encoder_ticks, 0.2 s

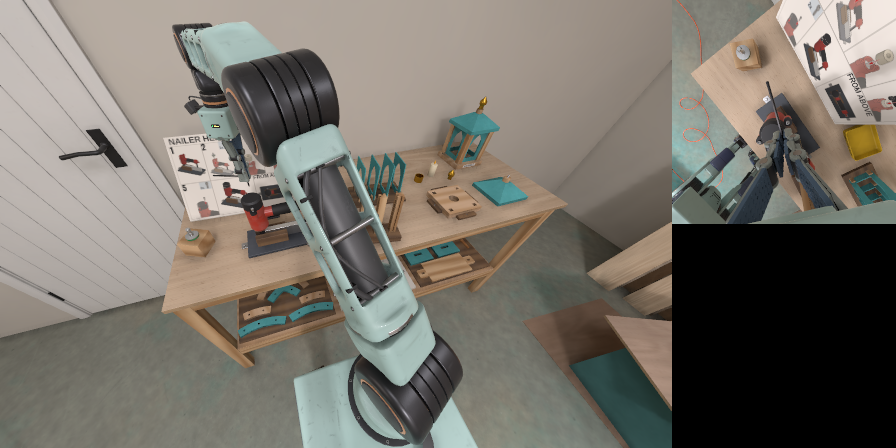R joints -24 35 -8 59 5 86 127, 579 199 262, 0 0 -100, 94 -34 0, 3. Torso joints 279. Base. Camera -3 111 616, 66 -20 -72, -30 -96 0
1772,2445,1956,2719,2102,3032,3492,3,279,0,0,2048

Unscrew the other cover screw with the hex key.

1758,2455,1924,2705,2122,3038,3650,0,279,0,0,2048
